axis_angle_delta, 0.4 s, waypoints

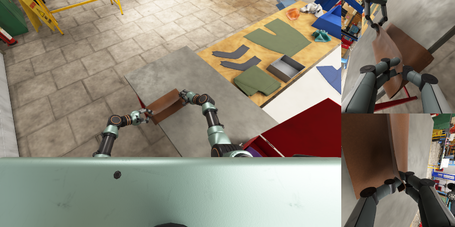R 628 -78 904, 61 50 -61, 47 39 79, 0, tips 0 -1 142, 12 3 145, -12 3 144. L 481 130 904, 49 -70 -52, -76 -4 -65, 0, tips 0 4 142, 12 -4 144, -12 -4 144. Base. Head 0 63. Camera 116 1 1637, 45 0 -89, 0 -100 0

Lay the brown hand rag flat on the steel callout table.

right position: -1.4 -1.1 -0.7; rotation: 0.71 -0.63 -0.29 1.8; thumb: 0.0 1.6 -1.0; index: 0.0 -1.4 -0.7; middle: 0.0 -1.3 -0.7
left position: -1.5 -1.2 -0.6; rotation: 0.40 -0.76 -0.51 7.2; thumb: 0.0 -1.7 -1.0; index: 0.0 1.4 -0.7; middle: 0.0 1.4 -0.7
base: 0.0 0.0 0.0
head: -0.1 -0.1
